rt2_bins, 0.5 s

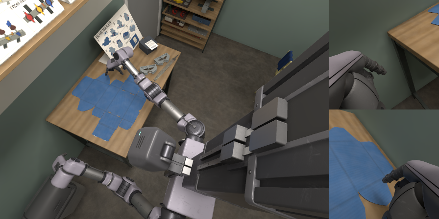R 680 -527 916, 2 1 -100, 92 39 2, 71, tips 15 -12 123, 26 104 125, 5 44 74, -11 40 66, -27 38 59. L 642 111 889, -5 -22 -97, -98 20 0, 65, tips 15 8 124, 25 -101 126, 5 -43 74, -11 -40 66, -27 -37 59. Base. Camera 181 96 1940, 5 -43 -90, -94 -32 10

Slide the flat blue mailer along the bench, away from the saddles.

0 128 128 128 128 128 128 66 128 128 128 128 128 128 128 128 128 128 128 128 128 128 128 128 128 128 128 128 128 84 128 128 128 128 128 128 128 128 128 128 128 128 128 128 128 123 122 133
